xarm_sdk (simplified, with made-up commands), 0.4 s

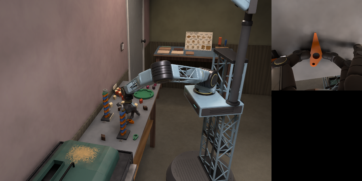R 621 -70 7, -2 -3 -100, -52 -85 3, 32, tips 0 -30 157, 30 118 162, 0 25 159, -30 116 164. Base. Camera 708 1483 1017, -8 -90 -43, -99 10 -2
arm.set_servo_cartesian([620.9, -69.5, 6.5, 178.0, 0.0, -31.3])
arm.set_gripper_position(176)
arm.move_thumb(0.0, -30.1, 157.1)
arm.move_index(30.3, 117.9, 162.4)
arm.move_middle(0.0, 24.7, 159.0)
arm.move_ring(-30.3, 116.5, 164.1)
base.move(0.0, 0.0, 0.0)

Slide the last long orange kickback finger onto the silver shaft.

arm.set_servo_cartesian([627.5, -58.6, 77.8, 178.3, 1.0, -43.1])
arm.set_gripper_position(91)
arm.move_thumb(0.0, -12.2, 149.1)
arm.move_index(30.3, 105.4, 170.7)
arm.move_middle(0.0, -1.9, 144.1)
arm.move_ring(-30.3, 108.5, 169.6)
